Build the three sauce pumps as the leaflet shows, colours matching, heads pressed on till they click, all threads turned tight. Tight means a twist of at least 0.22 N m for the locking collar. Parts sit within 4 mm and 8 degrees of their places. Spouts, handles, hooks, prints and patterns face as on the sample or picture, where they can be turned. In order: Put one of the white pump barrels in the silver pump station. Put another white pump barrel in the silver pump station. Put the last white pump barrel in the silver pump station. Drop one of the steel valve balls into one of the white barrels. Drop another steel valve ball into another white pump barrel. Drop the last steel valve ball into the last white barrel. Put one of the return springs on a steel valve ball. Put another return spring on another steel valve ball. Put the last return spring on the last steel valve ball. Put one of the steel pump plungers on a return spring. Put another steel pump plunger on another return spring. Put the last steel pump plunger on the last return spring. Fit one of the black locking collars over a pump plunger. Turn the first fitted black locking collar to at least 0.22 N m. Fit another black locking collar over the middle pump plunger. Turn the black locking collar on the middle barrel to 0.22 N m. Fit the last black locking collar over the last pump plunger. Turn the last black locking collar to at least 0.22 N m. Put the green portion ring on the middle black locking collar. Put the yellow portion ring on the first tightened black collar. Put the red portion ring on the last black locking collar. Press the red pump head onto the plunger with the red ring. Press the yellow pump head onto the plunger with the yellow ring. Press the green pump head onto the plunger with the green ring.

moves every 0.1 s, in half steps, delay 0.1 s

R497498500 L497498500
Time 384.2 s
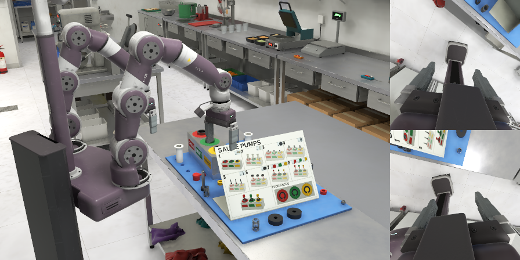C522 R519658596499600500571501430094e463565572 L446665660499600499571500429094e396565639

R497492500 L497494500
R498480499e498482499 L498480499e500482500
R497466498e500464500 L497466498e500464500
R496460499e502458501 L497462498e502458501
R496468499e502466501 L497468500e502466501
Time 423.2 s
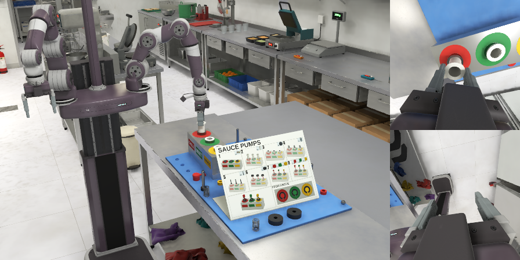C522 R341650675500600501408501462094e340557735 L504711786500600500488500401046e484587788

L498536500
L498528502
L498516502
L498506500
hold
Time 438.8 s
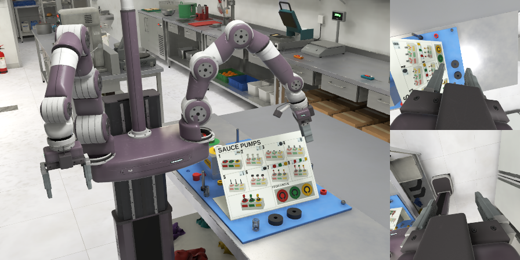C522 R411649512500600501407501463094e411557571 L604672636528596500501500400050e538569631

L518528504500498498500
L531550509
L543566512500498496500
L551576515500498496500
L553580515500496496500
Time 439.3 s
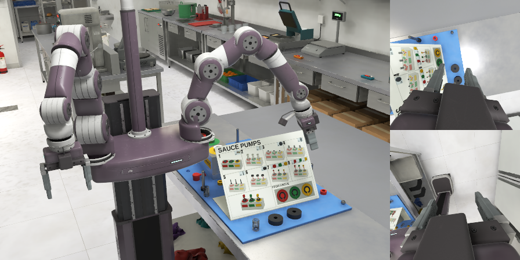C522 R411650511500600501407501463094e411557571 L611682637529596501503500400050e547576632

L553582513501496494500
L553582513
L553582515501498494500
L553582515501496494500
L553580515501496494500
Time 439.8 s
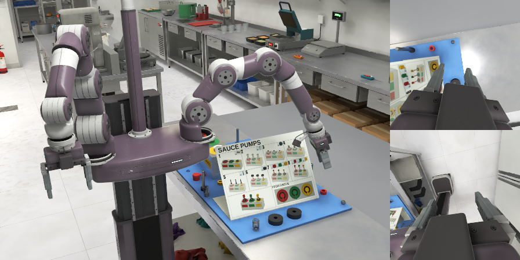C522 R411650511500600501407501463094e411557571 L626705640531595502505500400050e564597635

L553580515501498494500
L553582515501498494500
L553580515501496494500
L549574512501496494500
L543568512501496494500
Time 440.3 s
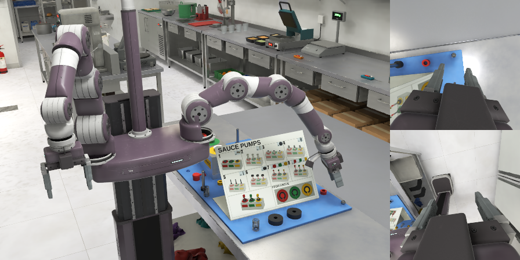C522 R411650511500600501407501463094e411557571 L641729644534594503508500400050e574623637

L533550509
L522532506
L510512503500500496500
L502500502
hold
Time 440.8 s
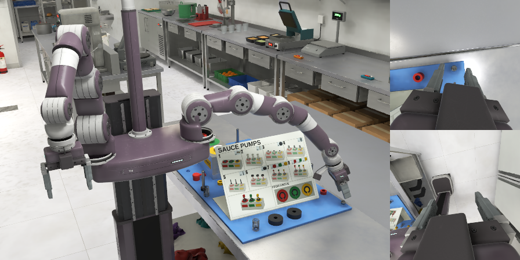C522 R411650511500600501407501463094e411557571 L649741646536593504510500400050e576642638

hold
L498510500
L500524498
L500536498
L500540500
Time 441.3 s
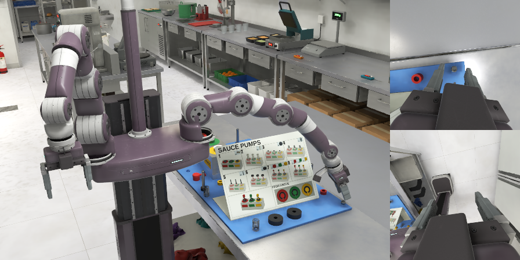C522 R411650511500600501407501463094e411557571 L649744646536593504510500400050e576645638

L498536500
L498524500
L498512500
hold
hold
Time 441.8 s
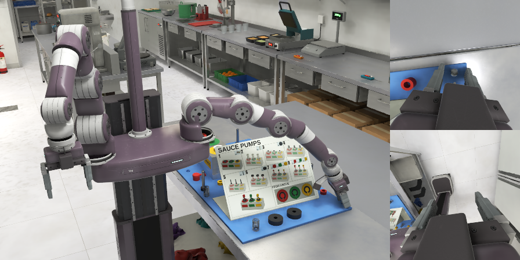C522 R411650511500600501407501463094e411557571 L649752646536593504510500400050e574656637

L496496502500500500465
hold
hold
hold
hold
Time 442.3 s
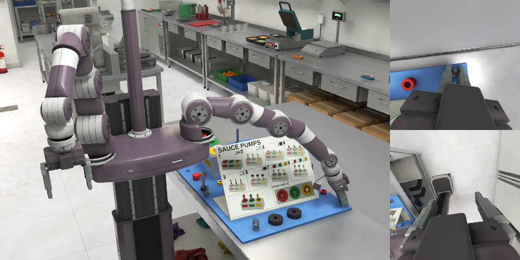C522 R411650511500600501407501463094e411557571 L649752646537593504510500400019e574655637

L498498500500500498495
hold
hold
L498482500500500502500
L494462499500498502500
L480440502500498502500
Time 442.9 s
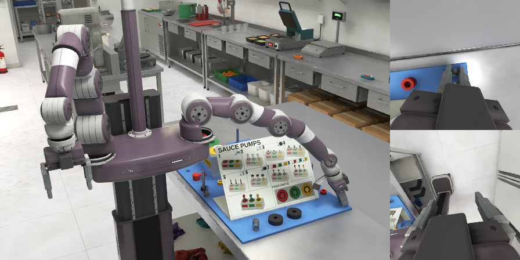C522 R411650511500600501407501463094e411557571 L649751646537593504510500400018e574654637

L461424505498498504500
L447414505
L439414507500498504500
L437416506499498506500
L437416506499498506500
